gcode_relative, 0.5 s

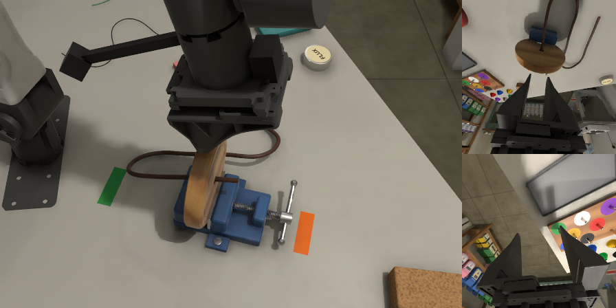R 398 -295 121, -3 -1 -100, 1 100 -1, 75. L 293 182 163, 25 -9 -96, 33 94 0, 30. Camera 279 -111 538, 8 57 -82, 99 -10 3

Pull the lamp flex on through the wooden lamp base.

T2 G91 G1 X30.9 Y-8.9 Z-36.3 A6.3 B15.9 C1.0 S29.7
